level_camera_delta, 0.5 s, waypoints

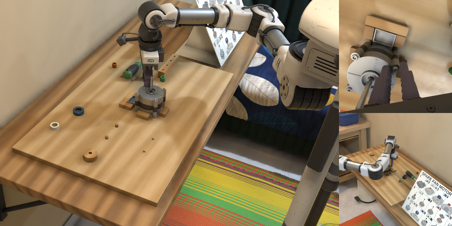R 4 801 1216, 1 100 0, -12 0 99, 15. Base. Camera 898, 6 60 80, 100 -9 0

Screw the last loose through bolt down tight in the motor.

R500500500500523500485 B499500500
